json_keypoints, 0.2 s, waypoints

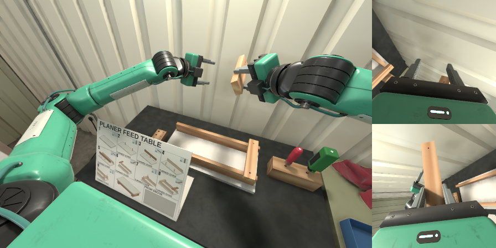R 588 43 456, 66 64 -39, 2 -54 -84, 43. L 706 178 399, 78 -51 -35, 37 -7 93, 69. Base. Head 23 44. Camera 132 34 667, 66 28 -69, 39 -92 0
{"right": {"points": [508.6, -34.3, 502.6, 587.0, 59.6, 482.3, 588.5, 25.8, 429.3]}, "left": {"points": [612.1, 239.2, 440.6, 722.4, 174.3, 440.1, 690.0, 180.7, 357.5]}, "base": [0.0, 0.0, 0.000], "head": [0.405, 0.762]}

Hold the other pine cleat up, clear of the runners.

{"right": {"points": [508.4, -34.5, 502.6, 587.1, 56.7, 478.3, 588.4, 28.3, 433.6]}, "left": {"points": [612.3, 238.5, 440.5, 722.6, 173.6, 440.0, 690.1, 180.1, 357.4]}, "base": [0.0, 0.1, 0.000]}
